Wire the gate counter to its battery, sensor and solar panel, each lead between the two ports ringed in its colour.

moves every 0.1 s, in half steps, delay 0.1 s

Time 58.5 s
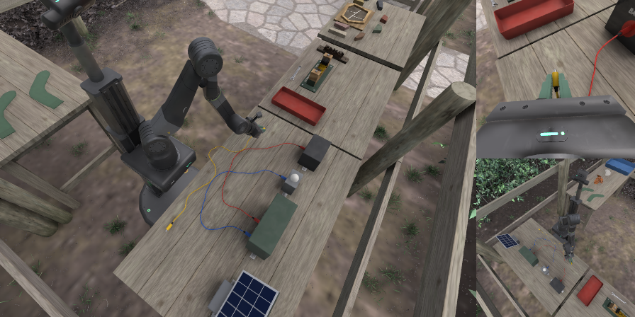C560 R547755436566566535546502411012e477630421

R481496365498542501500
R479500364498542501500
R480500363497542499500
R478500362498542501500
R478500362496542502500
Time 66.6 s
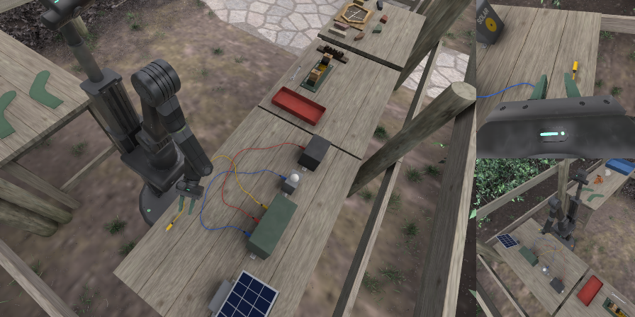C560 R449750323473569433408501538034e448617372

R451528486503528501500
R469528489503514501500
R484522493500506500500
hold
R500502500
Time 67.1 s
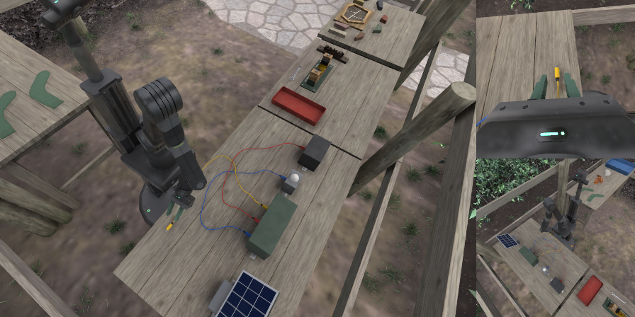C560 R439756320461570440416500555034e452622362

hold
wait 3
R503498501
hold
hold
hold
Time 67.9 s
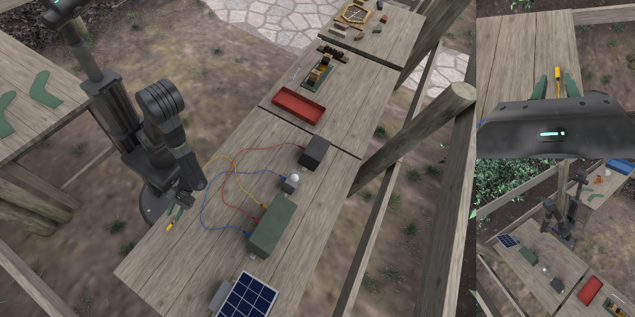C560 R440756320461570440416500554034e452622362

R495508498
R491516493
R486528486500502500500
R483536481500504500500
R481540480500504500500
R482538482
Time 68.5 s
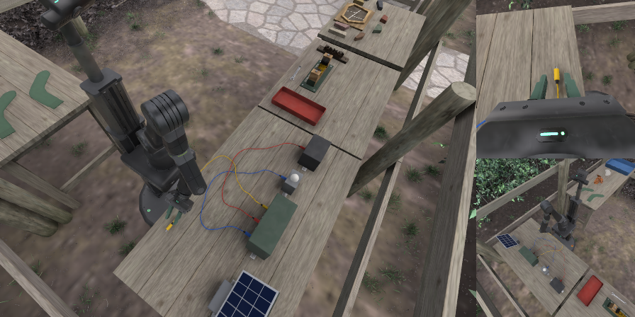C560 R437763316460570441417500556034e457629352

R486532486500502500500
R491524489
R495516493
R497510497
R498504501
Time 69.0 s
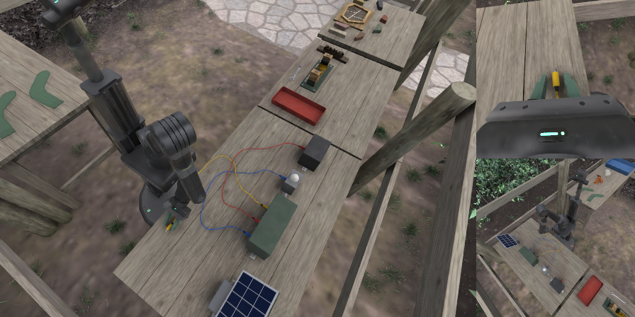C560 R434770312459570441418500557034e461635344

hold
hold
R499500503500500500466
hold
hold
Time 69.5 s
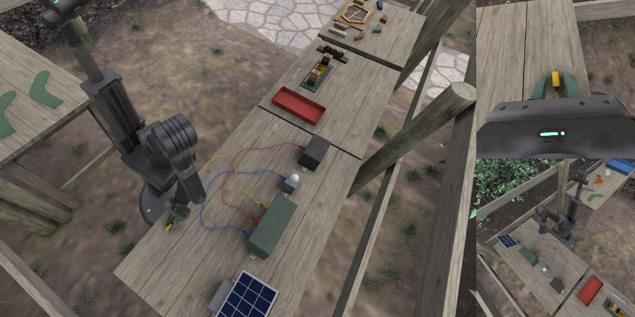C560 R434771312459570441418500557022e461635344

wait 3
R498500501
hold
hold
R497486499
R500470496498496501500
R508454484497482499500
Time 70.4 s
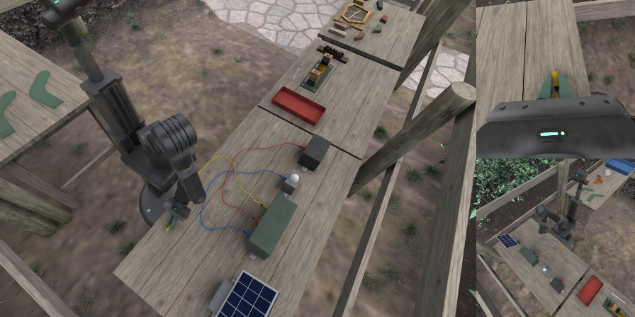C560 R434769312459570441418500557012e458632346

R518446469497466497500
R525456455496454495500
R533474450495446498500
R539484443496442500500
R542486439497444499500
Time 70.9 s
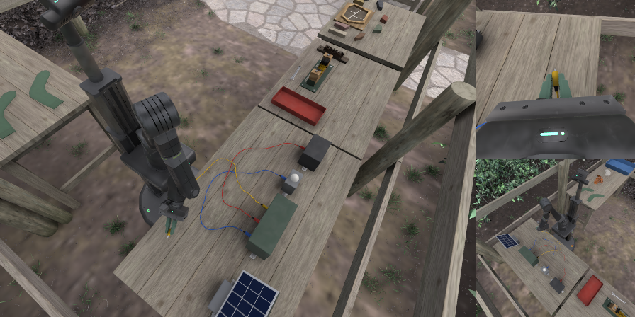C560 R442758299491568427401503515012e449625353

R543488437497448499500
R546488438497450499500
R547492440498452501500
R547494442498454501500
R546498444501458502500
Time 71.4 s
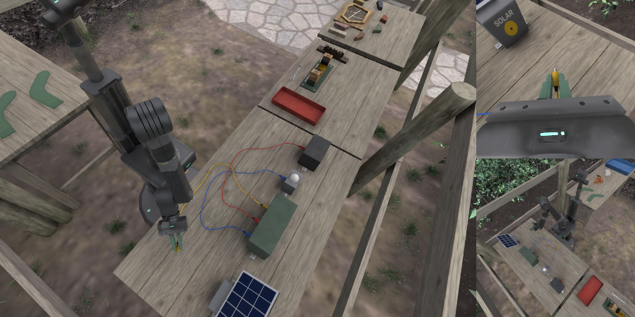C560 R453756284522568430404502473012e445627347

R545498447501460502500
R543500448500462500500
R544502449500464500500
R545502451500464500500
R547500452499464498500
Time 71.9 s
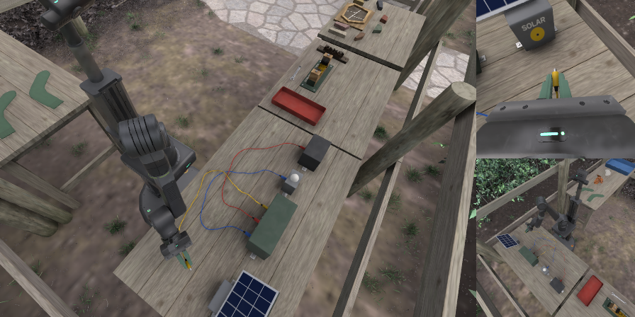C560 R465757269544569443420501440012e440632337

R550504453499464498500
R552508457498464501500
R550512460498472501500
R548514465500480500500
R539512475
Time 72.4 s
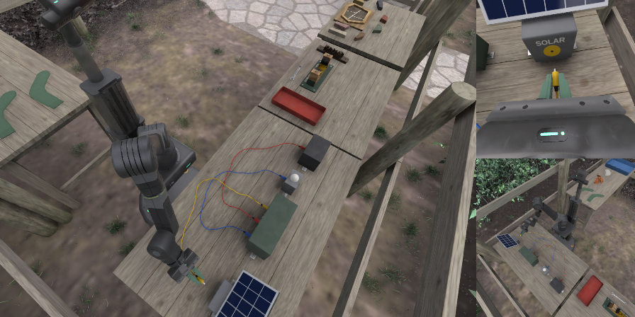C560 R478759257558570458441500419012e438641326

R524506486500496500500
R511500495
hold
hold
hold
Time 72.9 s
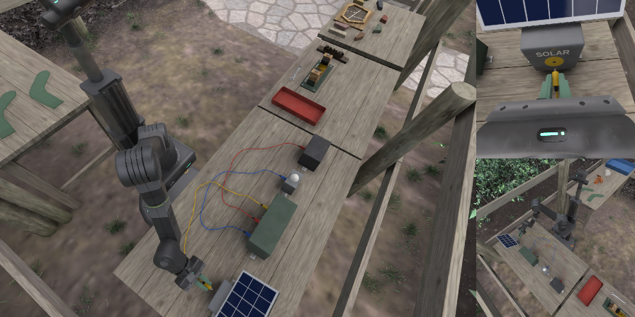C560 R483761254559570460444500417012e439642324

hold
hold
R500498504
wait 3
R504500498
R507500497499500498500
R509500496
R509500496
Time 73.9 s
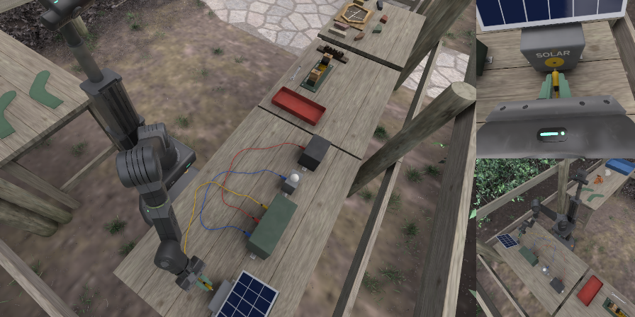C560 R484761253560569460444500417012e440643323

R510498494
R510498494
R513498495
R513498495
R514498492
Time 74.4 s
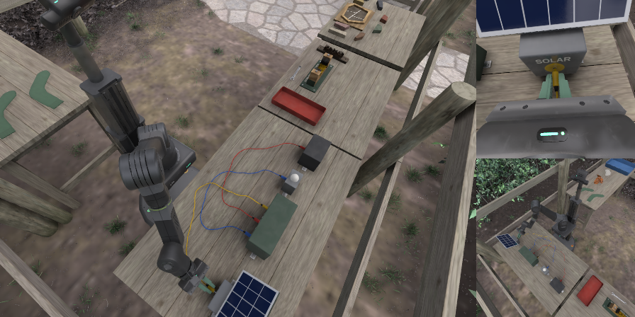C560 R487761251560569460444500417012e441645323

R516498491
R517498489
R517498489
R517498489
hold
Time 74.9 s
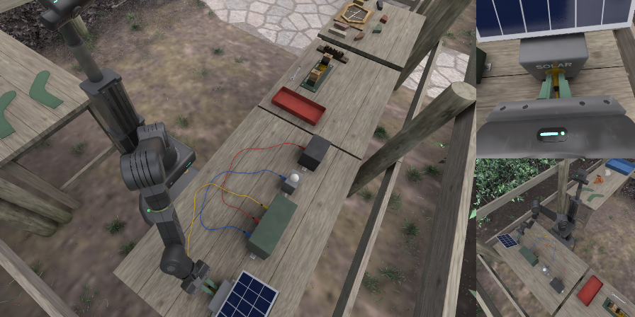C560 R488761250559570460444500417012e442645322

hold
R508498494
R500498500
R497498503
R495498504
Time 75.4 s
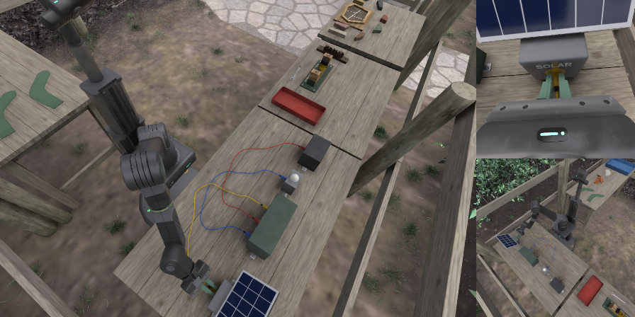C560 R488761250560569460444500417012e442645323

hold
hold
R498498505500500500522
hold
hold
hold
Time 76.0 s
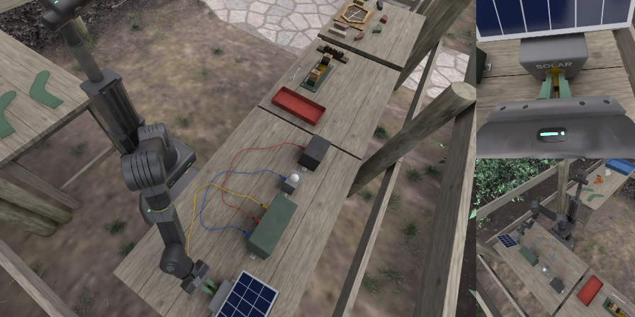C560 R488761250560569460444500417031e442645323

R497496503
hold
hold
hold
R492490508
R484478513
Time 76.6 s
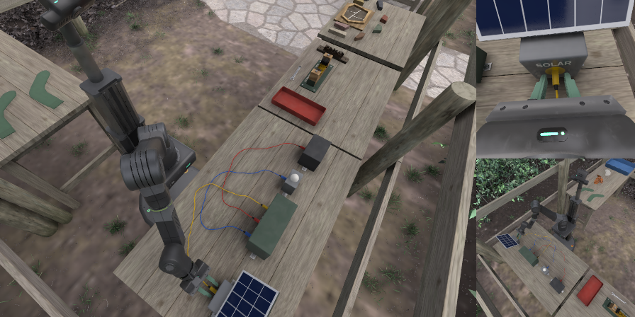C560 R487760251560569460444500417034e441644323

R468458522
R455442532
R446428537
R445424540
R454434536
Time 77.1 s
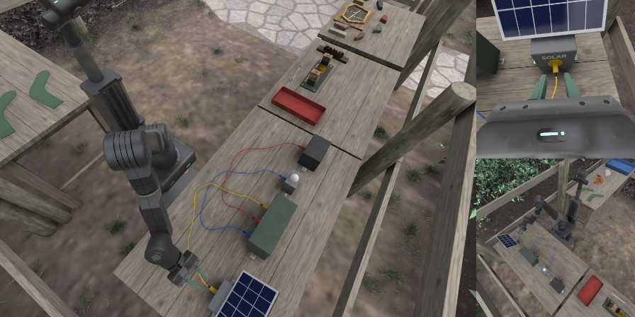C560 R475745259560569460444500417034e430631335

R465448530
R475466519
R486478512
hold
R500496504
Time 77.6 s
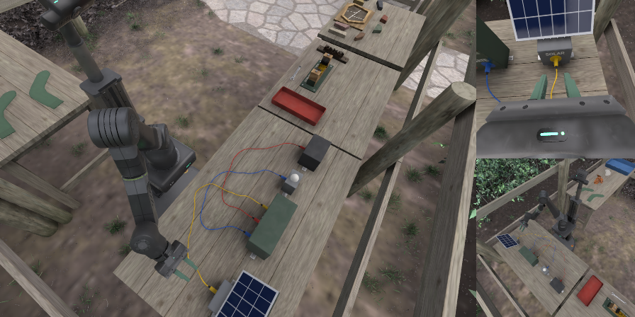C560 R469736263560569460444500417034e425625343

hold
hold
hold
hold
hold
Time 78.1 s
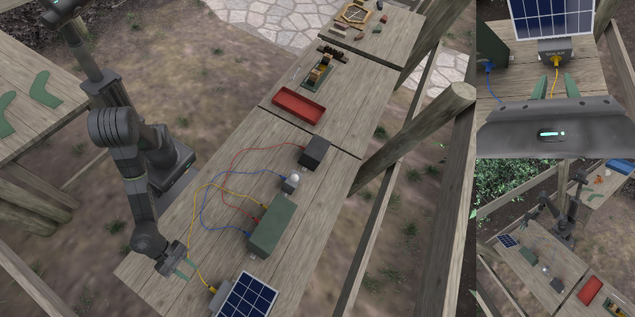C560 R469736263560569460444500417034e425625343

hold
hold
hold
hold
hold
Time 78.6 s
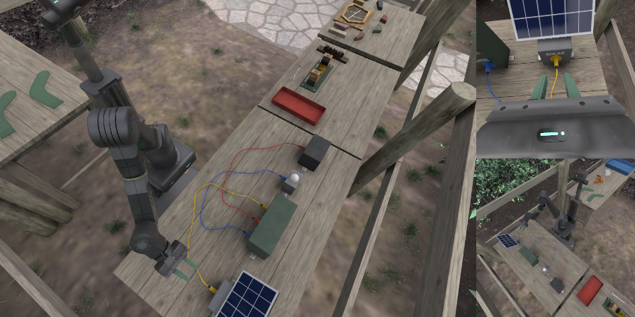C560 R469736263560569460444500417034e425625343

done
